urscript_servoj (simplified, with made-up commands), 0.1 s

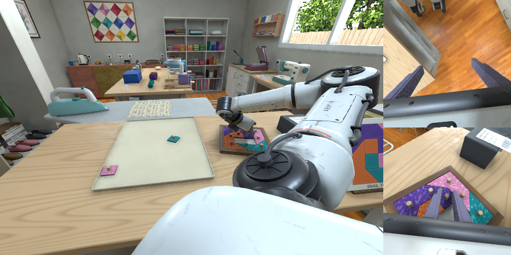R joints 62 124 -84 111 -127 88 118, 83 -757 38, -38 -63 -67, -85 52 0, 27. L joints 146 8 -139 43 151 -111 21, 492 182 362, 0 0 -100, 0 100 0, 128. Torso joints 400. Base. Head -68 30. Camera 104 -84 418, 32 -80 -50, -93 -37 0
right: servoj([1.0866, 2.1564, -1.4737, 1.9415, -2.2101, 1.5329, 2.0620])
right: rq_move(202)
left: servoj([2.5532, 0.1443, -2.4303, 0.7583, 2.6347, -1.9405, 0.3751])
left: rq_move(0)
set_torso([0.400])
set_base([0.000, 0.000, 0.0000])
set_head([-1.1866, 0.5233])

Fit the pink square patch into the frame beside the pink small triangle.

right: servoj([1.0860, 2.1621, -1.4602, 1.9436, -2.2044, 1.5403, 2.0526])
left: servoj([2.5535, 0.1448, -2.4304, 0.7593, 2.6347, -1.9401, 0.3752])
set_base([0.000, 0.000, -0.0003])
